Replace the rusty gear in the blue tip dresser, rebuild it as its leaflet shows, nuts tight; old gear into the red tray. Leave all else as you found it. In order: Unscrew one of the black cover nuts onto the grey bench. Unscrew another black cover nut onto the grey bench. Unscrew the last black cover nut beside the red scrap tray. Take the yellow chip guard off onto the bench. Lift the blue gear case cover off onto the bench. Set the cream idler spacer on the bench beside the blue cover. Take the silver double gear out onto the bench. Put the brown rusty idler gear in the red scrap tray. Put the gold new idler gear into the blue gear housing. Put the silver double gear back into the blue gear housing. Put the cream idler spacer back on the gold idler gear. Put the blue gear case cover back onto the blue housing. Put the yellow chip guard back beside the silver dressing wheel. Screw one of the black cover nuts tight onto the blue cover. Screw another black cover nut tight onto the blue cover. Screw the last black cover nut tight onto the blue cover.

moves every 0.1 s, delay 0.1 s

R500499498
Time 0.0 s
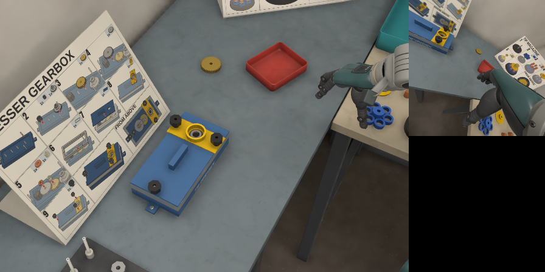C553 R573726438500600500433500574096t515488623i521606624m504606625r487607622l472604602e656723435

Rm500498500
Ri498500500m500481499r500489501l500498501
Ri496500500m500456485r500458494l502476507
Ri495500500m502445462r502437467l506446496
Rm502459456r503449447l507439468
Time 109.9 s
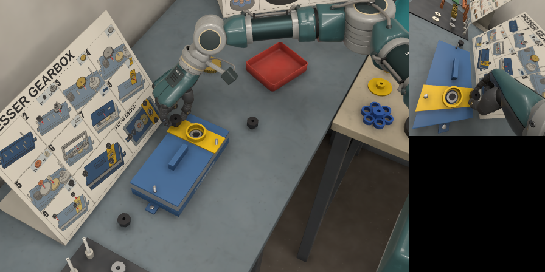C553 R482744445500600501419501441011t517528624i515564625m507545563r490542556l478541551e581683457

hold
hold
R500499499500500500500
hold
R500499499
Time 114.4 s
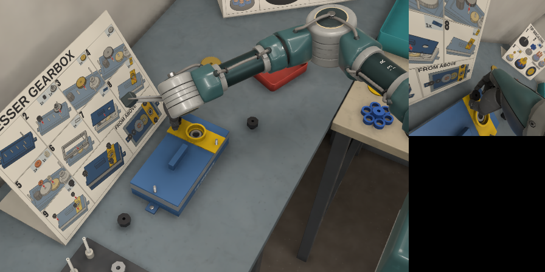C553 R482744446500600500485500599013t516527625i515566625m506543574r490540566l479539559e564683450

R500498499500450501500i502485495m500500497r500500497
R500498499500449501500i502485495m500500497r500500497l501501498
R500498499500450501500m500500497l501501498e533495510
R500498500500455501500m500500497r500500497l500500498
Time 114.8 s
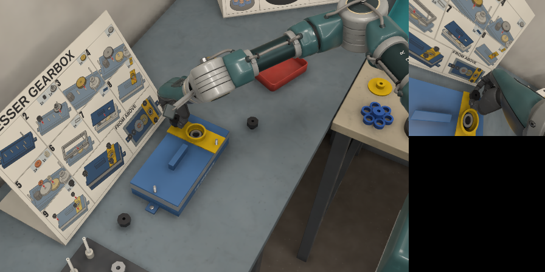C553 R482744445501600500422501563011t516528624i515565625m506543570r490540562l479540556e579680456

R500498500500461501500m500500497r500500497l500500498e515490504
R500499499500464501500
R500498499500464501500m500500497r500501498l500501498
R500498500499465500500
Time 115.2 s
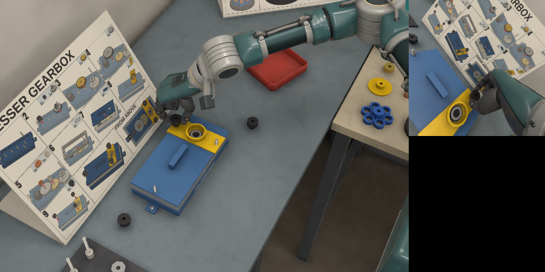C553 R482744445501600500400500508011t516528624i515565625m506543567r490540559l479540553e586677458

R500498500499464500500
R500498499500461501500m500501498r500501499l500501499e488528495
R500498499499460501500e482534491
R500498499499473501500
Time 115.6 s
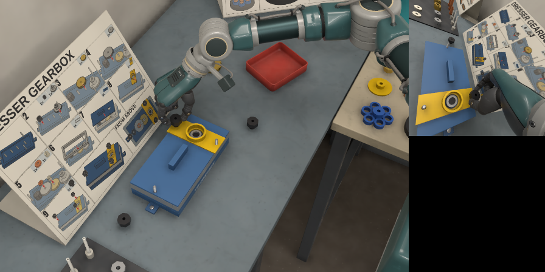C553 R482744445500600501411501455011t517528624i515565625m506544564r490541558l478541552e583683457

Rm500501499r499501499
R500498499500498500500
hold
R499498499
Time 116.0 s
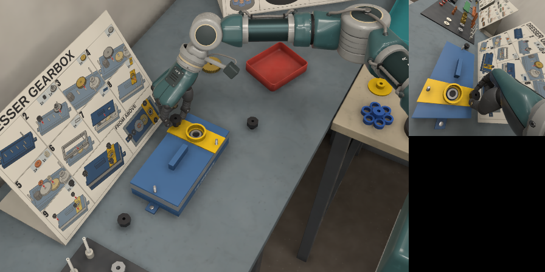C553 R482744445500600500424500435011t517528624i515565625m506545562r490542556l478542551e580688455

Rt499514496i502488497r500501499
R500498499500502500500t500505499i501495499
R499498499500504500500t500499500i500501500r500499500
R499498499500511500500i500501500r500499500
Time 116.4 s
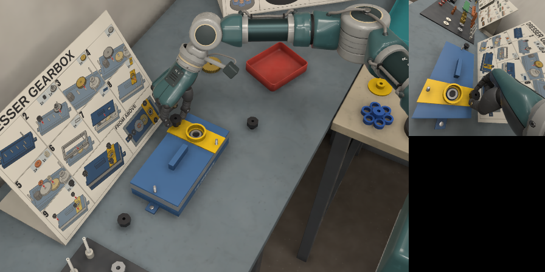C553 R482744446500600500423500437012t517528625i515566625m506545562r490543556l478542551e580688455

R500499499500519500500t500498500i500502500
R501499498500528500500i500503500
R501499498500534500500t500494500i500505500m500500501r500500501l500500501
R500500498500536500500t499495500m500499505r500499502l501498503
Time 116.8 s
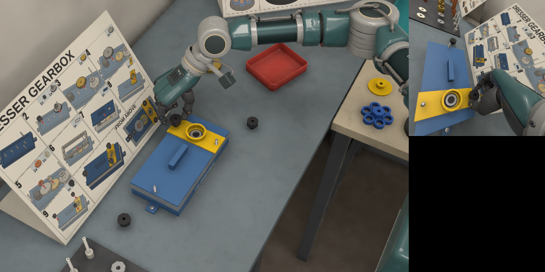C553 R482744446500600500407500464017t517525625i515568625m506545562r490542556l478542551e584687457

R500500498500538500500i500503500m500498507r500499506l500499503
R500500499500539500500t499499500m500498508r500499504l501498505
R500499499500540500500t499500500m500500506r500500503l500499503
R500499499501543500500t499500500m500500504r500500502l500500503
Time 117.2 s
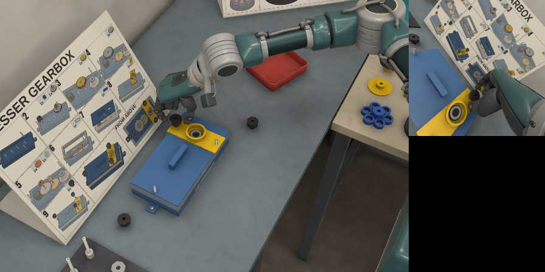C553 R482744446500600500402500519022t516521625i515572625m506543570r490540561l478540556e587684458

R500499499501546500500m500501503r500500502l500500502
R500499499500550500500m500500502r500500502
R500500499500553500500r500500502
R500500498501554499500r500500502l501500501
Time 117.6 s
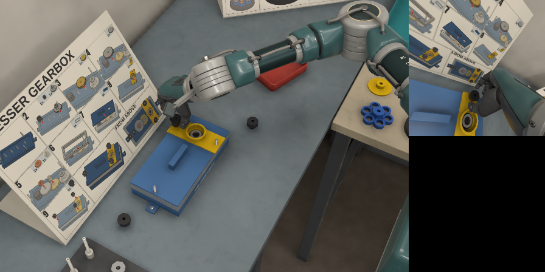C553 R482744446500600499436500577022t515521625i515572625m506543574r490540564l478540558e579686455

R501500498500554499500r500500502e454508478
R502500498500554499500
R502500498500552498500e459505474
R502501497500534498500
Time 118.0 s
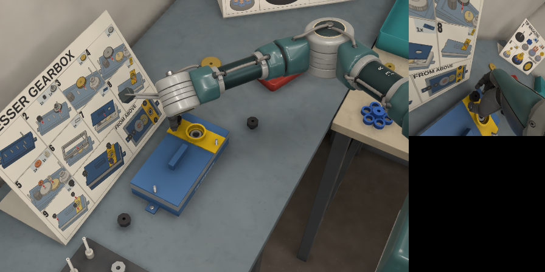C553 R482744446499600500510500600022t515521625i515572625m506543574r490540566l479540559e561690447

R501500497500514499500
hold
hold
Rt500503500i500499501e498494500
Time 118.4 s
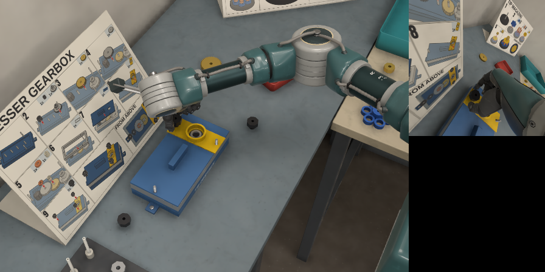C553 R482744446500600500531500595022t515521625i515572625m506543574r490540566l479540559e555691443

Rt500506500i500496501
R500499499500499500500i500495500e499493501
R501499499t500505500i500493500e499493501
R501498499500497500500t500505500i500493500
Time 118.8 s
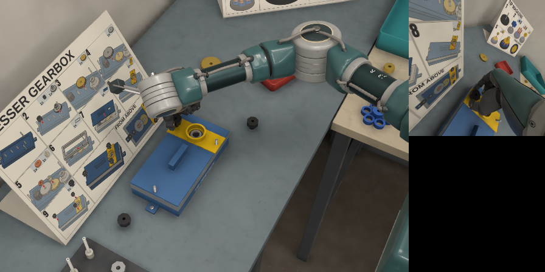C553 R482744446500600500530500595015t516526625i516569626m506543574r490540566l479540559e554689443

R501499498500494500500t500502500i500494500
R501499498500488500500t499503499i500496499
R500499499500481500500t500508498i501491497m500500498r500500499l500500499
R500499499500467500500t500513496i502487495m500500497r500500497l500500497
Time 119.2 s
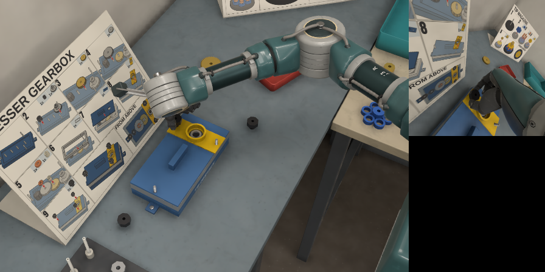C553 R482744446500600500517500598012t516527625i515566626m506543574r490540566l479540559e556687445

R500499499500453500500t500514496i502486496m500500497
R500499499500446501500i502486496m500500497r500500497
R500498499500445501500m500500497r500500497l501501498
R500499499500445501500m500500497l501501498e542493516
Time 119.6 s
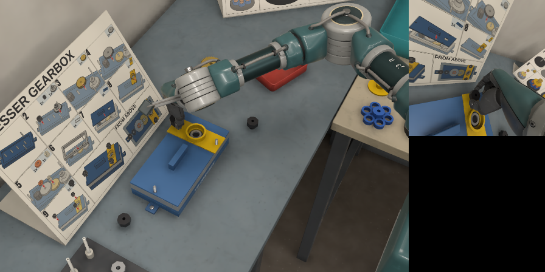C553 R482744445501600500451501587011t516528624i515564625m507544570r490540562l479540556e570686452

R500499499500446501500m500500497r500500497l500501498
R500498499500452501500
R500499499500458501500m500500497r500501497l500500498
R500499499499461500500
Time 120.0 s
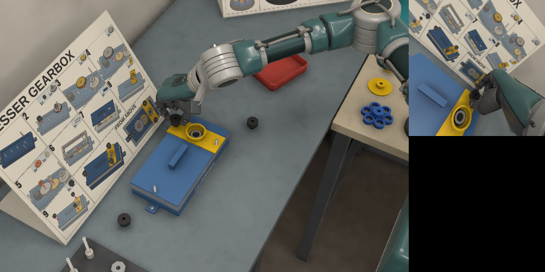C553 R482744445501600501405500531011t516528624i515564625m507544567r490540559l479541554e585683457

R500499499499462500500m500500497r500501498l500501498
R500498499499463501500
R500498499499463501500
R500498498499461500500m500501499r499501499l500500499
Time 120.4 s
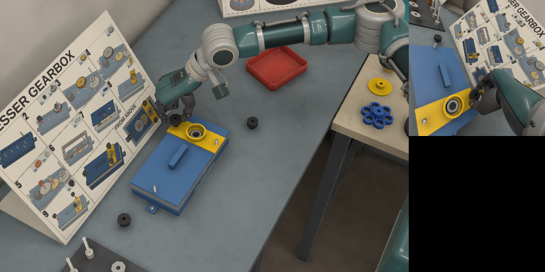C553 R482744446500600500403500476011t516528624i515565625m507544564r490541557l478542552e587683458

R500498498499460500500
R500499498499456500500
R501499498500450500500
R501499498500446500500
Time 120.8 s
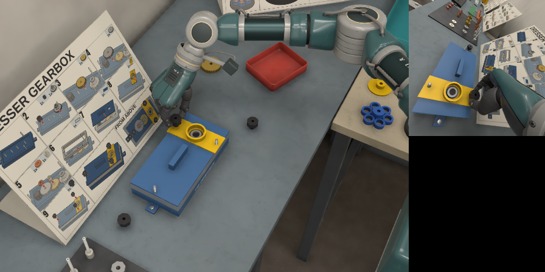C553 R482744446500600501435500424011t516528624i515565626m507545563r490542556l478542551e578688455

R500499498499445500500
R501497497499457499500
R501495497499478499500
Rt497513497r500501499
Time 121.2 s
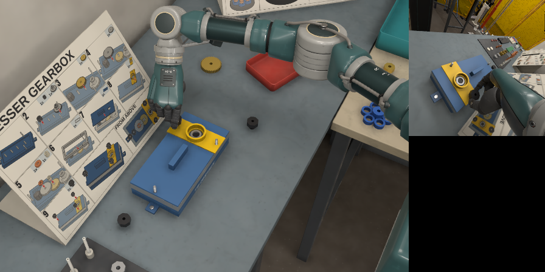C553 R482744446499600500497500400011t517528624i515565626m507545563r490542556l478542551e557689444

hold
hold
hold
hold
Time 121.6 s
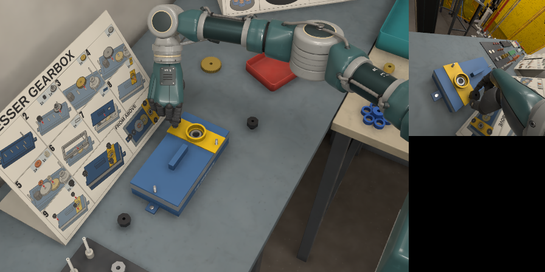C553 R482743446499600499499499400012t514528624i515565626m507545563r490543556l478542551e554688443

R501492498t501514496
R503485499501501500500
R511481503501508500500
R522483508500518500500e540495525
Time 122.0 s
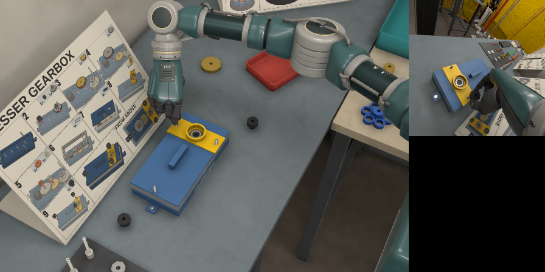C553 R483739446500600500497500400011t514528624i515565626m507545563r490543556l478542551e555687444

R534491513500527500500
R541501516500533500500
R546508518499538500500t502513497
R549510519499541500500
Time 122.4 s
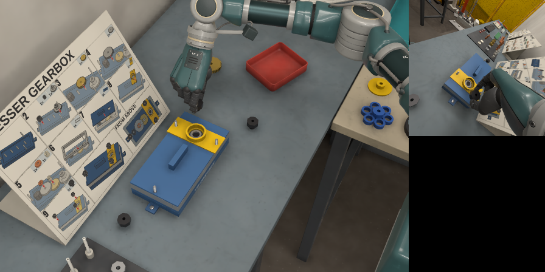C553 R497737452500600501457500410011t514528624i515565626m507545563r490543556l478542551e579686456

R550510519500542500500e582493506
R550510519500542500500t502514496e576487499
R550510519500542500500e569484493
R548512519500540500500
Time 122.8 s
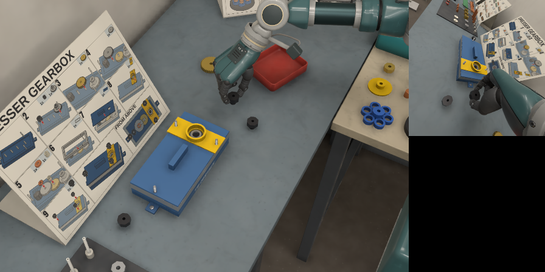C553 R519742461500600500412500452011t514528624i515565626m507545563r490543556l478542551e614684459

R542517517500536501500
R534524513500529500500
R520527507500518500500
R508526502500508500500
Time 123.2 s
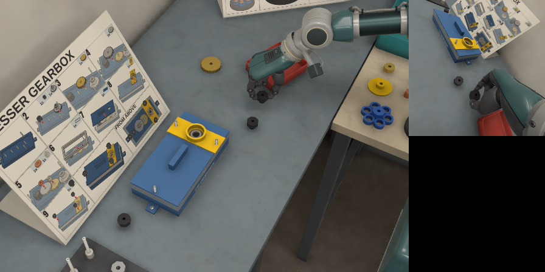C553 R536750468500600500400500498011t514528624i515565626m507545563r490543556l478542551e635679454

R502519500
R501511499
hold
Rt503514496
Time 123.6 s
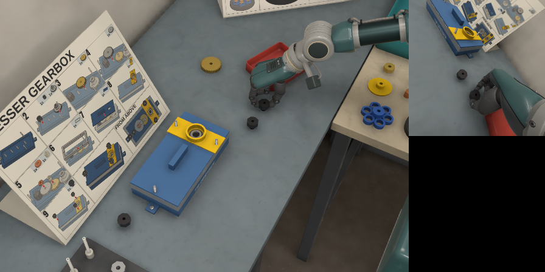C553 R536757468500600500400500502011t514528624i515565626m507545563r490543556l478542551e636679453

hold
hold
Rt501507498i501493498
Rt499500500i500499500
Rt499499500i500501500
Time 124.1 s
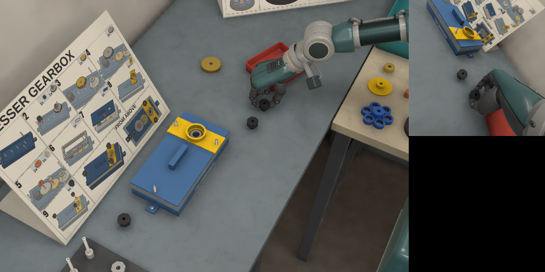C553 R537757468500600500400500502013t515527624i515566626m507545563r490543556l478542551e636680453

R500499499t499499500i500502500
R500495499t500498500i500502500
R500488498t500497500i500502500
R500475498t500492500i500508500m500499504r500499504l500499503
R499464497t500488500i500513500m500500506r500499503
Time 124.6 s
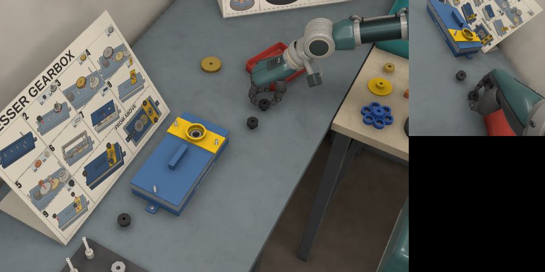C553 R537754468500600500400500502017t514524624i515568626m507545563r490543556l478542551e636679453

R493461493500503500500t500488500i500513500m500500506r500498507l501498506
R485466487500506500500m499500506r500499504
R474478481500509500500m499499505l500500503
R465490475500511500500t501498500r500500502l500500502
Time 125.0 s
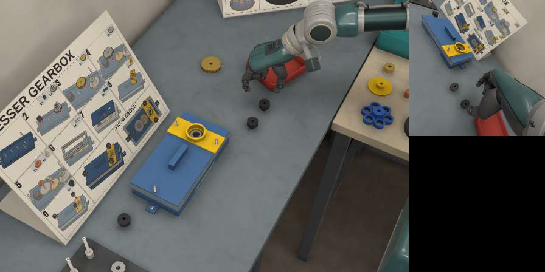C553 R532739465500600500400500508036t514512624i515582626m506544571r490541562l478539557e637677453

R459498471500513500500m500500502r500500502
R457499469500515500500r500500502l501499502e458511511
R457499469500515500500r500500502l501500501e452511509
R459499469500515500500l501500501e449512506
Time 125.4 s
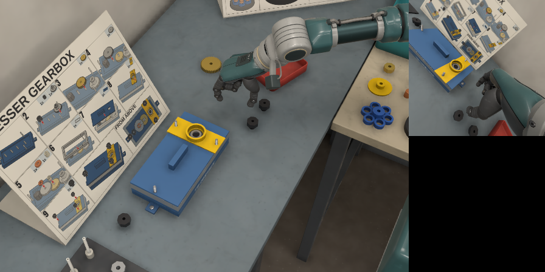C553 R514738453500600500404500527037t515511624i515582626m506544574r490541564l478539559e622682457

R462499471500514500500e451512503
R466500474501512501500e456510500
R472506478501510501500
R479513483500508500500
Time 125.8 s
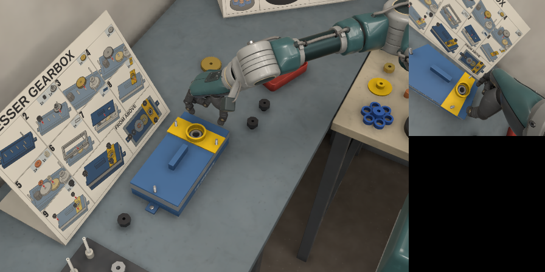C553 R498738442500600500411500545037t515510624i515582626m506544574r490541566l479539559e601687459

R488519491
R497521496
R501514499
hold
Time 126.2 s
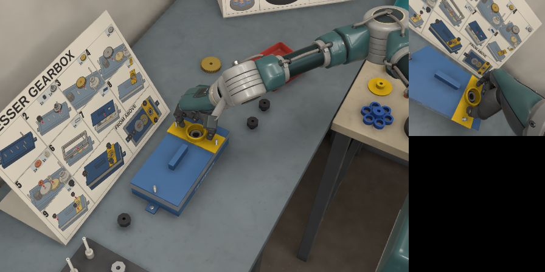C553 R494747439500600500413500549037t515510624i515582626m506544574r490541566l479539560e593691458

hold
R500500498
hold
hold
Ri501500499
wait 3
R501499498t500505500i500495501
Ri499495501
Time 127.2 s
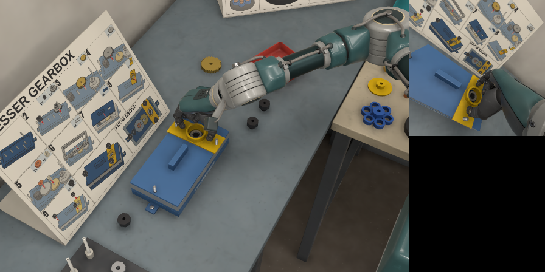C553 R494747439500600500413500549037t515511624i516582625m506544574r490541566l479539560e593692457

R500499498i499495500
Rt500504500i500495500
Rt500504500i500495500
Ri500495500
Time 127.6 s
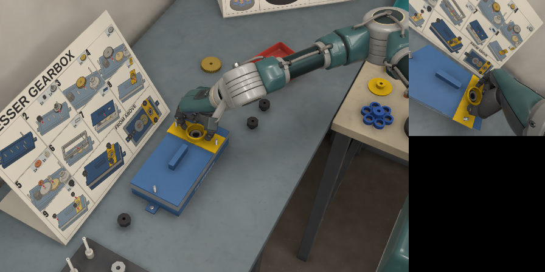C553 R494747438500600500413500549029t515516624i515576625m506544574r490541566l479539560e593692457

Rt500502500i500497500
Rt500509499i501491499m500500498r500500499l500500498
Rt501516497i502485497m500500497r500500497
Rt501517497i502483496m500500497l501500497
Rt501519497i502481496m500500497r500500497
Rm500500497r500500497l501501497
Rt501519496m500500497
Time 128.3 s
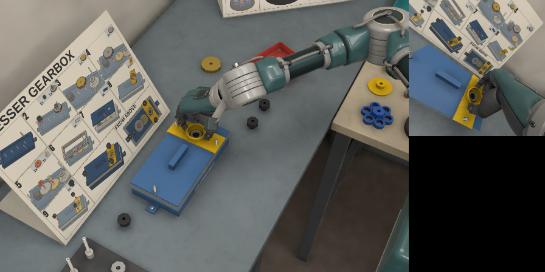C553 R494747438500600500413500549026t515518624i515574625m506544571r490541563l479539557e593692457

Rm500500497r500500497l500500498
Rt501516497i501484497m500500497l500500498
R501497498t501508499i501491499m500500497r500501497l500500498
R501488498m500500497l500501498
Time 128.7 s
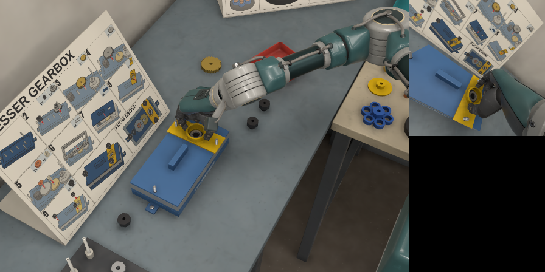C553 R494747438500600500413500549026t515518624i515574626m506544567r490540559l479540554e593692457

R501477500m500501498
R504476509t500508499r500501499l500501499
R508481520
R511490529
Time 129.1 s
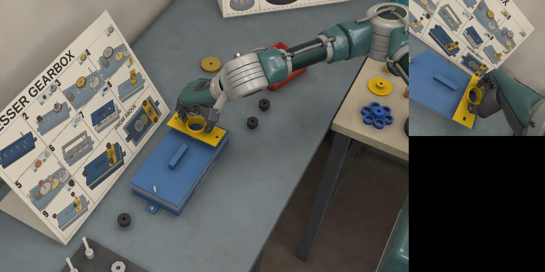C553 R495740440500600500413500549027t515517625i515575626m506545564r490542557l478541552e594689458

R512496535
R514499539e523492502
R515501541e521493501
R513510536e518498500
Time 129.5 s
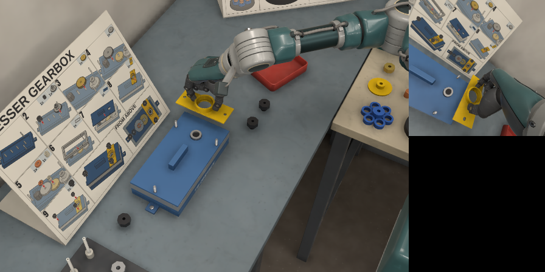C553 R500737455500600500413500549027t515517625i515575626m506545564r490542557l478541552e603686459

R511522528t501510498i501490498
R506533516t501512498i501488498r499501499
R502538505i501487497m500500499
R500535499t501514498i501486497
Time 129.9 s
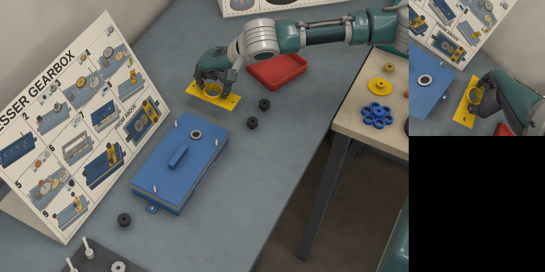C553 R504746468500600500413500549027t515517624i515574626m506545564r490542557l478541552e608687459

R500526499t501516497i502484496l500501499
R501516499t501518497i502483497
R501510498t501519496i502482496
hold
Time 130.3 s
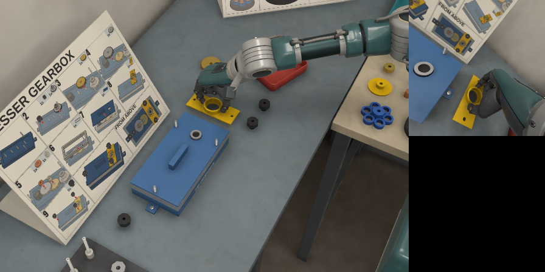C553 R504758468500600500413500549027t515517624i515574625m506545563r489543556l478542551e607691458

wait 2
R501501499t501509499i501491499
R501500499t500501500i500501500
Rt500499500
R500499498t500499500i500502500
R500496498t500498500i500502500
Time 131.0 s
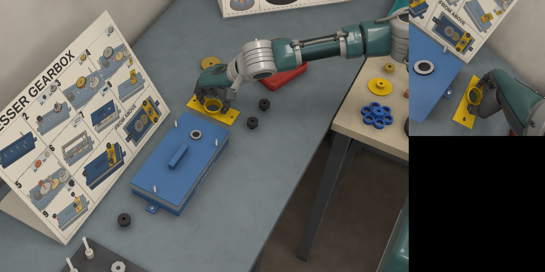C553 R504759468500600500413500549029t515516624i515575625m506545563r489543556l478542551e607692458

R500490498t500498500i500503500
R501476499t500492500i500509500m500499504r500498503l501498503
R501463497t500488500i500513500m500498507r501497504l500499503e505486502
R498458492500494500500t500489500i500513500m500499509r500498506l501497504e503485502
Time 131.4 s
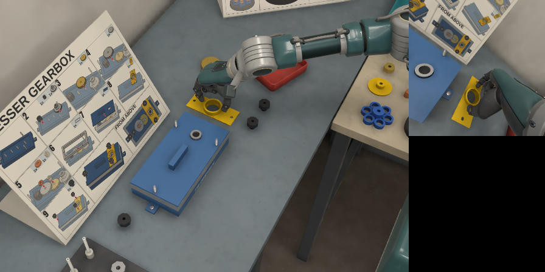C553 R504754468500600500413500549034t515513624i515579626m506544563r490542557l478542551e608690458

R494462484500486500500l501499505e500487502
R489475473500475500500m500501504r500500502l500500503
R485487462500464499500r500500502l500500503
R481495454500457500500m500500502r500500502
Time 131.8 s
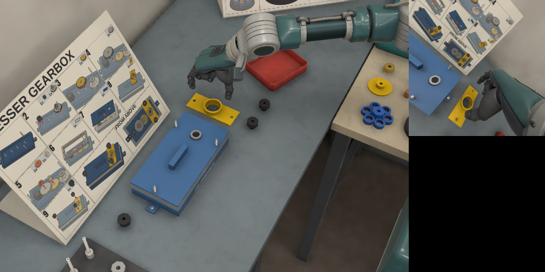C553 R502739462500600500405500531051t515502624i515592626m506543572r490540562l479540557e608685459

R479498450500454500500r500500502l501499502
R479500450500452500500r500500502
R480500450499452500500r500500502
R482500454499456500500e457508492
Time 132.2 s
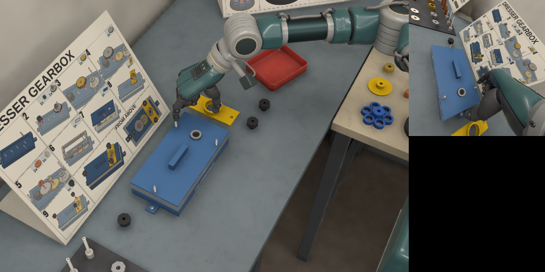C553 R493738442500600501406501466051t515501624i515592626m506543574r490540565l479539559e596687459

R484501458500461501500
R487506466500468501500
R490512474500475500500
R495514485500486500500
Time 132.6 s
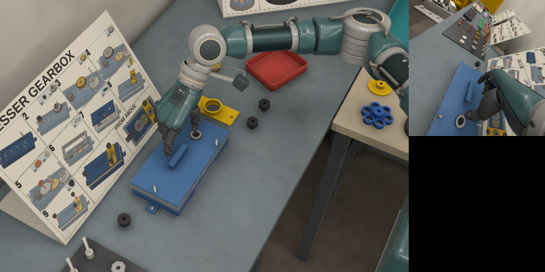C553 R486739425500600500440500420051t515502624i515592626m506543574r490540566l479539559e579691455

R499514494
R501513499
R501512499
R500507499
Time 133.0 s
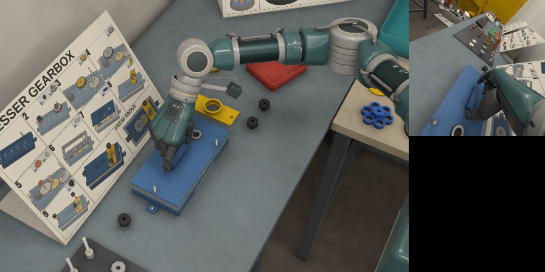C553 R484745421500600500451500413051t515502624i515592626m506543574r490540566l479539559e574694452

hold
hold
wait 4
Rt500505500i500496500
hold
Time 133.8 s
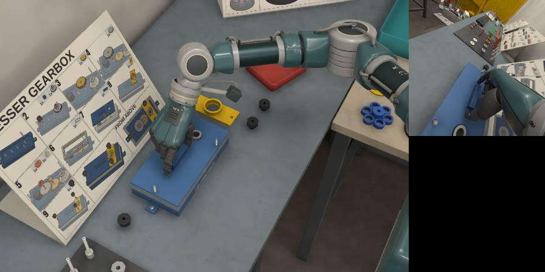C553 R484747421500600500450500413051t515502624i515592626m506543574r490540566l479539559e574695452

Rt500505500i500496500
Rt500505500i500496500
Ri500496500
Rt500499500i500496500
